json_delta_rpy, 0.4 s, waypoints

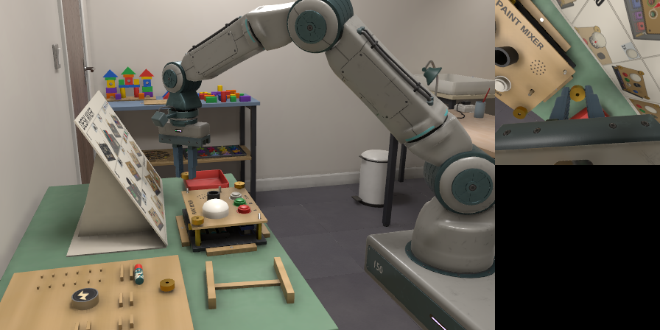R 516 -370 94, 0 0 -100, 79 -62 0, 23. Base. Camera 640 666 423, -25 -93 -29, -97 26 0

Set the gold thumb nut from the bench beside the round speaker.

{"arm": {"position": {"x": -0.7, "y": 25.5, "z": 10.2}, "rotation": {"roll": 0.0, "pitch": 0.1, "yaw": 49.1}, "grip": 0.00}, "base": {"forward": 0.0, "left": -0.2, "turn_left": 0.0}}
